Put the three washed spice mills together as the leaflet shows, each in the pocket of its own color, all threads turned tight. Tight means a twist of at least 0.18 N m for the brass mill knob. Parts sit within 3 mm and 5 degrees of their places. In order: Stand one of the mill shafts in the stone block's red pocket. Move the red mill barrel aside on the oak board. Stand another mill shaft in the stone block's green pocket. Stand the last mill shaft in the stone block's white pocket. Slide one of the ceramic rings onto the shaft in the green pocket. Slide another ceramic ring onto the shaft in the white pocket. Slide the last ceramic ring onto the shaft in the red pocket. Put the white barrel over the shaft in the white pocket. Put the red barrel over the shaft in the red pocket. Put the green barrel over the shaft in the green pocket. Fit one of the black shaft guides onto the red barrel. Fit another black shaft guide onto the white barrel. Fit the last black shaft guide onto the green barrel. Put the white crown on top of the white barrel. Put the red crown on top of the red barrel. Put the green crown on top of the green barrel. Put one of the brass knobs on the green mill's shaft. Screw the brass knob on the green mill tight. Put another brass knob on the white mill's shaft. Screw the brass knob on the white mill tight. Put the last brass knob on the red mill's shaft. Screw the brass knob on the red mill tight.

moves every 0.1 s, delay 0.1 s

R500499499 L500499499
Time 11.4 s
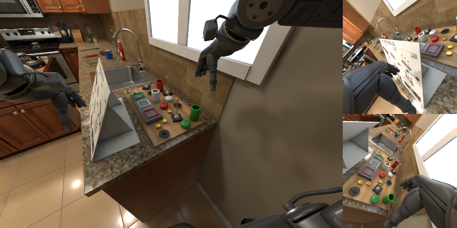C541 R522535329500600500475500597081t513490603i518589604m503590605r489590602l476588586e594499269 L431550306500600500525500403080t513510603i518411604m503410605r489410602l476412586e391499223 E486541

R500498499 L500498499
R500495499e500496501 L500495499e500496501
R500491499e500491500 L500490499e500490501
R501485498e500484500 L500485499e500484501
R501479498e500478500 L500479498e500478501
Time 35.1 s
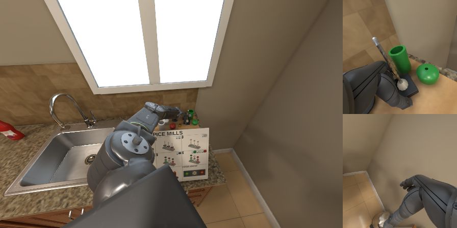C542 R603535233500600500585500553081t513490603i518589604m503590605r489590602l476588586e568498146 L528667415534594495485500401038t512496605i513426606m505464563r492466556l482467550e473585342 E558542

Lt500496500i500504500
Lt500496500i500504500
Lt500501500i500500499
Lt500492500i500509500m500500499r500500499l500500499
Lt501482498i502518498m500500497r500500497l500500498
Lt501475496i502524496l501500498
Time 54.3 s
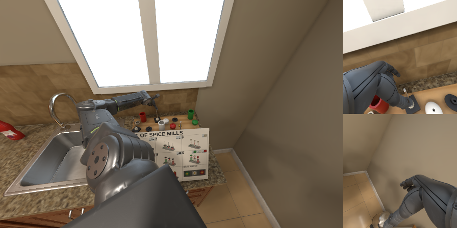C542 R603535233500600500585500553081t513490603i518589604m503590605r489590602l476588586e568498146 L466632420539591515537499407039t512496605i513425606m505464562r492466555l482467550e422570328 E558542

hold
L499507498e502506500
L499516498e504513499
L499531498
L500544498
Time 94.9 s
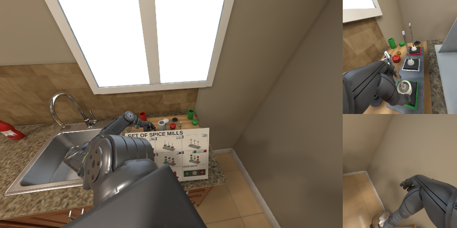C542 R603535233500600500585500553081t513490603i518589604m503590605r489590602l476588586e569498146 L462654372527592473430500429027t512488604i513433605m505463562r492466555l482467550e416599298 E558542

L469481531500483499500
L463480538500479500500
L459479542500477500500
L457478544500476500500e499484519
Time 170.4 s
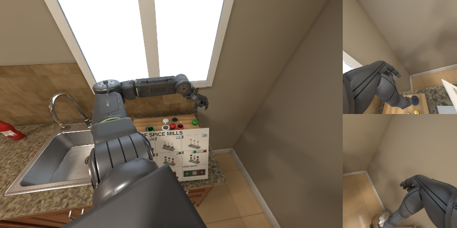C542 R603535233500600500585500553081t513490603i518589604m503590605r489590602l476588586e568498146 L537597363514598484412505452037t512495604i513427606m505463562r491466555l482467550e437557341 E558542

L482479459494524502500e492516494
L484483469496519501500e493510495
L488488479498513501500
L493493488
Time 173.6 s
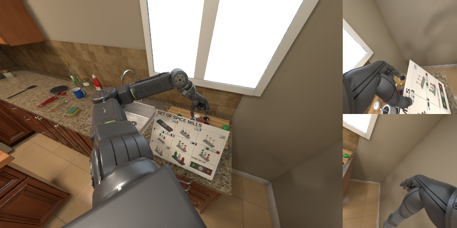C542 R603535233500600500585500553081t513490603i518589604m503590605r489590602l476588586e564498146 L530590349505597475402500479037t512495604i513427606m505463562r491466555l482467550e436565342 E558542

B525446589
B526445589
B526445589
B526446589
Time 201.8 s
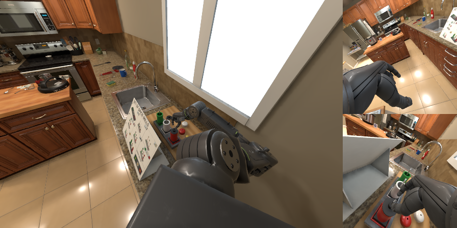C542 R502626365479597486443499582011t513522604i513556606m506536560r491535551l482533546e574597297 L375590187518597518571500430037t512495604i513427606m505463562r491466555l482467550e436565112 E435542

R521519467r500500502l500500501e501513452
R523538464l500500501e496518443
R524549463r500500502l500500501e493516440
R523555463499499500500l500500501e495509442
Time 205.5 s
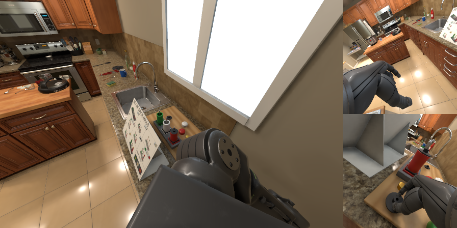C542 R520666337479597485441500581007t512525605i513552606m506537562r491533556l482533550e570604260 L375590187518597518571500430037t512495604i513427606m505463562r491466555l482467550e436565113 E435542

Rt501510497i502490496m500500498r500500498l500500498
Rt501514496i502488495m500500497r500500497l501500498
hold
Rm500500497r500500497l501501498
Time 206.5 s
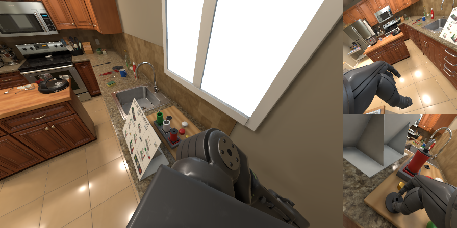C542 R520666337479597485441500581005t513525604i513550605m506537556r492533550l482534545e570604260 L375590187518597518571500430037t512495604i513427606m505463562r491466555l482467550e436565113 E435542

R500491501
R501481502m500500498r500501499l500501499
R502467509500502500500
R502457518500504500500
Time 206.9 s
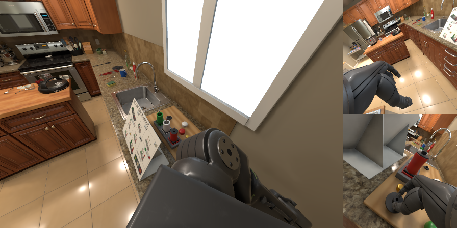C542 R521663337479597485441500581005t513525604i513550605m506537554r492534549l482534544e571603260 L375590187518597518571500430037t512495604i513427606m505463562r491466555l482467550e436565112 E435542

R503454535500508500500
R503457548500511500500m500501499r500501499e503504534
R500460559500514501500e499509545
R495461563500515501500
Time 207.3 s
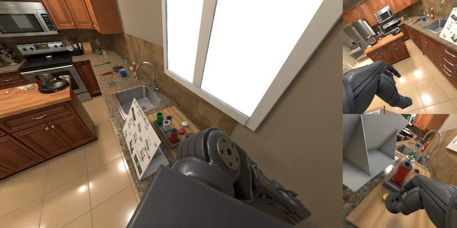C542 R521649348478597487448500586006t513525604i513550605m506538553r492535548l482535543e574601266 L375590187518597518571500430037t512495604i513427606m505463562r491466555l482467550e436565113 E435542

R488460562500516500500
R480460560500517500500
R472459555501517500500
R465460551501517500500
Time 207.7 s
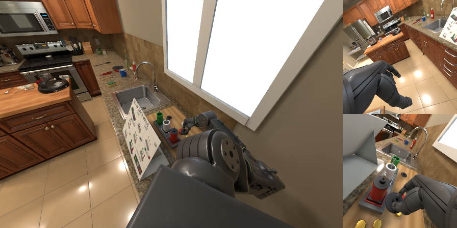C542 R517636367476596490464501593006t513526604i513550605m506538552r492535547l482535543e572604283 L375590187518597518571500430037t512495604i513427606m505463562r491466555l482467550e436565112 E435542

R459460546501516500500e485490564
R455463541501515500500e491475566
R457469533501513500500e493469561
R463478526501511500500e495469550
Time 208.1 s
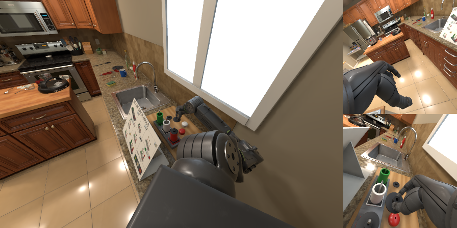C542 R504624382475597495481500598006t513526604i513550605m506538552r492535547l482535543e567602303 L375590187518597518571500430037t512495604i513427606m505463562r491466555l482467550e436565112 E435542

R474493516500508501500e495479533
R484505509
R493509503
hold
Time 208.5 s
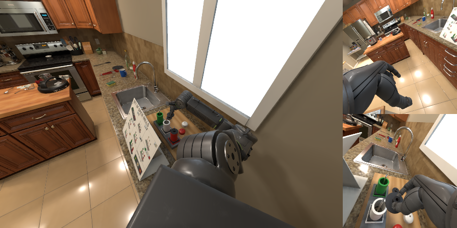C542 R496622388474596497489500599006t513526604i513550605m506538552r492535547l482535543e565594316 L375590187518597518571500430037t512495604i513427606m505463562r491466555l482467550e436565112 E435542

R500502500
hold
hold
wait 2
R501499499
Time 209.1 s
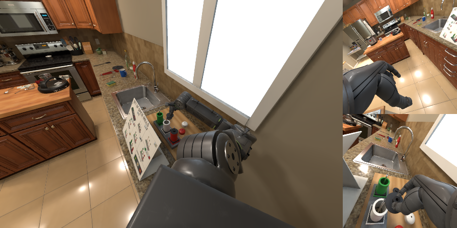C542 R495623388474596497489500599006t513526604i513550605m506538552r492535547l482535543e565594316 L375590187518597518571500430037t512495604i513427606m505463562r491466555l482467550e436565112 E435542

R501499498
hold
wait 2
R495500499500501499500
R489500498
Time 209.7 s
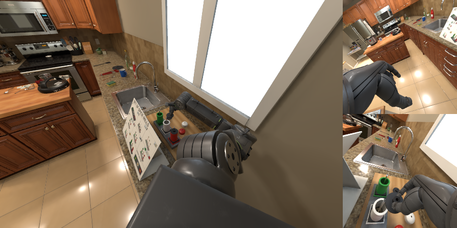C542 R495623388474596497489500599006t513526604i513550605m506538552r492535547l482535543e565594316 L375590187518597518571500430037t512495604i513427606m505463562r491466555l482467550e436565112 E435542

R483500498
R483501498500500499500
R487503498t500513496i502490497r500501499
R494506498
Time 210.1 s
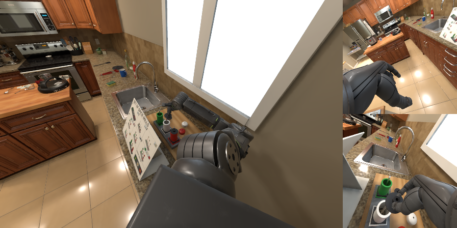C542 R491623388475597497490500600006t513526604i513550605m506538552r492535547l482535543e563594319 L375590187518597518571500430037t512495604i513427606m505463562r491466555l482467550e436565112 E435542

R498508499
R500508499
Ri501488496
R501503499
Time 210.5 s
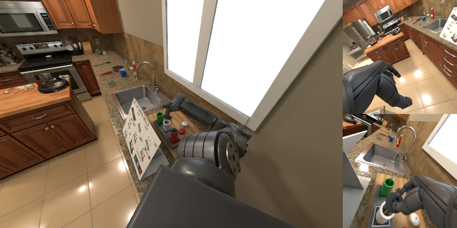C542 R489625387475597497490500599005t512527604i514551606m506538552r492536547l482535543e562595319 L375590187518597518571500430037t512495604i513427606m505463562r491466555l482467550e436565112 E435542

hold
hold
hold
R501500500
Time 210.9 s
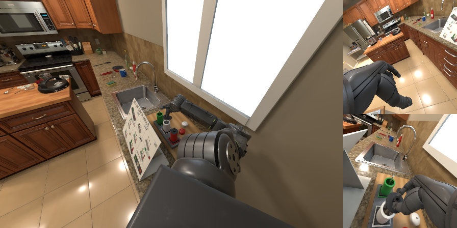C542 R489626387475597497490500599005t512527604i513551606m506538552r492536547l482535543e562595319 L375590187518597518571500430037t512495604i513427606m505463562r491466555l482467550e436565112 E435542

R501502500
R501504500
R500506499
R500507499
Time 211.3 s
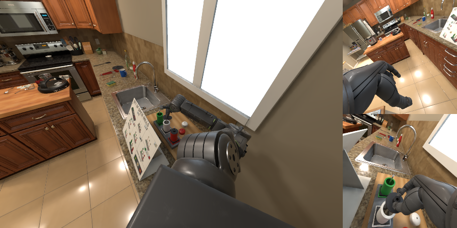C542 R489627387475597497490500599005t512527604i513551606m506538552r492536547l482535543e562595319 L375590187518597518571500430037t512495604i513427606m505463562r491466555l482467550e436565112 E435542

R500507499
R501507499t503512496
R501507499
R501507499
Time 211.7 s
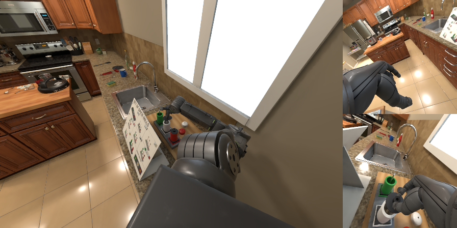C542 R489629387475597497490500599005t512527604i513551606m506538552r492536547l482535543e561596319 L375590187518597518571500430037t512495604i513427606m505463562r491466555l482467550e436565112 E435542

R501507499
R501507500
R501507500
R501507500
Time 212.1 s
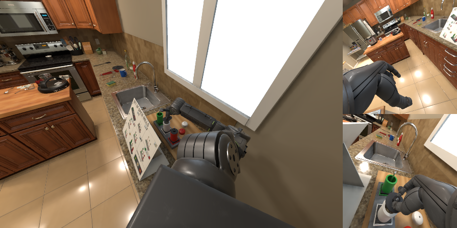C542 R489632387475597497490500599005t514527604i513551606m506538552r492536547l482535543e561597318 L375590187518597518571500430037t512495604i513427606m505463562r491466555l482467550e436565112 E435542

R501507500
R501507499t500511497
R501507499
R501508499
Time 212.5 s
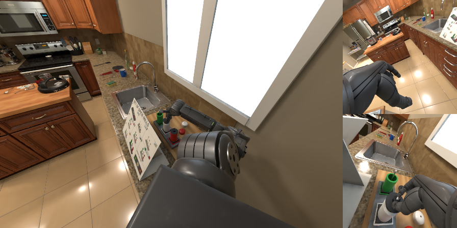C542 R489634387475597497490500599005t513527604i513551606m506538552r492536547l482535543e561598318 L375590187518597518571500430037t512495604i513427606m505463562r491466555l482467550e436565112 E435542

R501508500
R501508500e500500500
R501507500e501499500
R501505499
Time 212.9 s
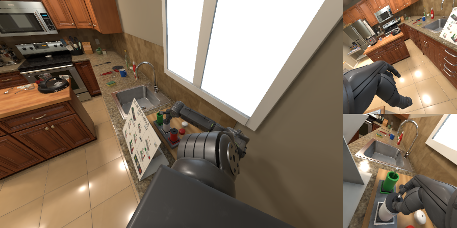C542 R489637387475597497490500599005t513527604i513551606m506538552r492536547l482535543e561599317 L375590187518597518571500430037t512495604i513427606m505463562r491466555l482467550e436565112 E435542

hold
hold
hold
Rt500508498i501492498
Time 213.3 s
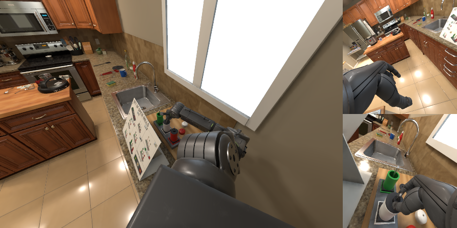C542 R489638387475597497490500599005t513526604i513551606m506538552r492536547l482535543e561598317 L375590187518597518571500430037t512495604i513427606m505463562r491466555l482467550e436565112 E435542

R501500500t500502500i500498500
Rt500499500i500501500
Rt500499500i500501500
Rt500498500i500502500
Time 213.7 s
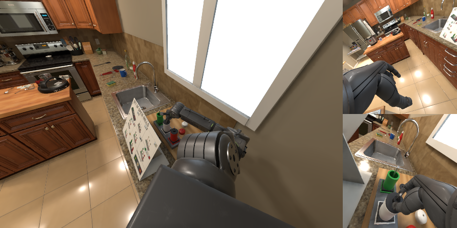C542 R489638387475597497490500599007t512525605i513552606m506538552r492536547l482535543e561598317 L375590187518597518571500430037t512495604i513427606m505463562r491466555l482467550e436565112 E435542

Rt500498500i499502500
Rt500497500i499503500
Ri500504499
Rt501500500
Rt500501500i500503500m500500501r500499501l500500501
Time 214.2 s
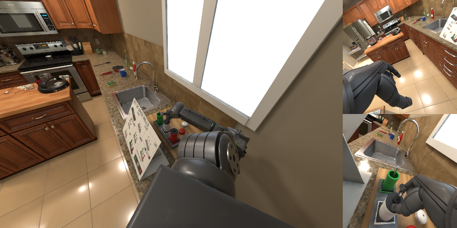C542 R489638387475597497490500599013t512522604i513556605m506538552r492536547l482535543e561598317 L375590187518597518571500430037t512495604i513427606m505463562r491466555l482467550e436565112 E435542

Ri500501500m500499505r500498503l500499503
Rt500499500m500498506r500499505
Rt500499500i500499500m500499506r500499503l501499504
Rm499500505r500500502l501499503
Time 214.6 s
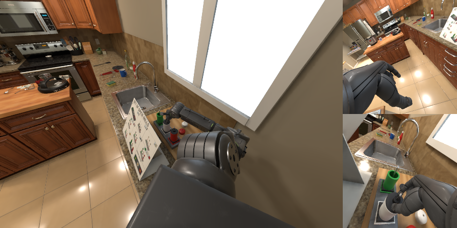C542 R489638387475597497490500599012t513522604i513557605m506536557r492534551l482534546e561598317 L375590187518597518571500430037t512495604i513427606m505463562r491466555l482467550e436565112 E435542

Rr500500502l501499503
hold
Rm500500502r500500502
R501493499r500500502l500500501
R501484499
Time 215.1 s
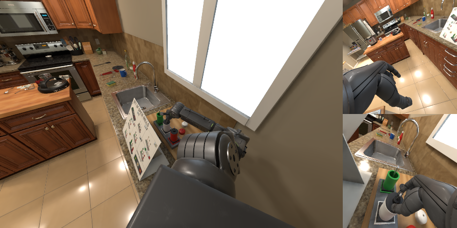C542 R489638387475597497490500599012t512522604i513557606m505537561r492534553l482533549e561598317 L375590187518597518571500430037t512495604i513427606m505463562r491466555l482467550e436565112 E435542

R501469502r500500502
R501456505500501501500
R502457513500502501500
R503468521500503502500
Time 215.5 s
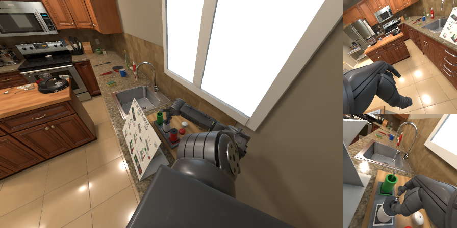C542 R489631388475597497490500600012t512522604i513557605m505536562r492534555l482533550e561596319 L375590187518597518571500430037t512495604i513427606m505463562r491466555l482467550e436565112 E435542

R505492532500504503500
R506516541500505504500e487497515
R506536547500506505500
R507547549500506505500
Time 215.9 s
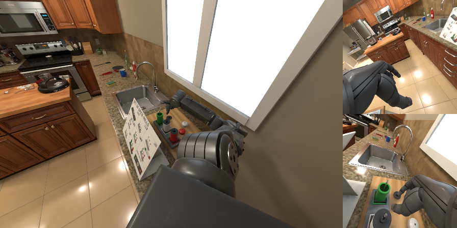C542 R490625396472596498494500600012t512522604i513557605m505536562r492534556l482533550e559594323 L375590187518597518571500430037t512495604i513427606m505463562r491466555l482467550e436565112 E435542

R507553549501506505500
R507555548501506504500
R507555547501507504500
R507553545501507504500
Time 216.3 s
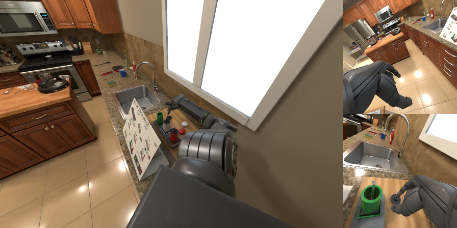C542 R491641412467594499500501600012t512522604i513557605m505536562r492534556l482533550e551595328 L375590187518597518571500430037t512495604i513427606m505463562r491466555l482467550e436565112 E435542

R506544537
R504533528502504502500
R503520517
R502511508
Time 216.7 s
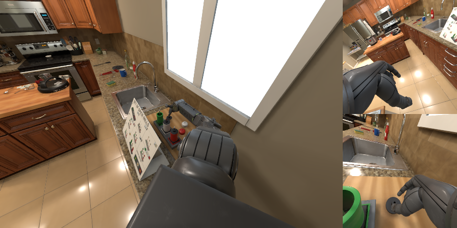C542 R493656425463593501506501600012t512522604i513557605m505536562r492534556l482533550e537598334 L375590187518597518571500430037t512495604i513427606m505463562r491466555l482467550e436565112 E435542

R501504502501501500500
R501501500
hold
hold
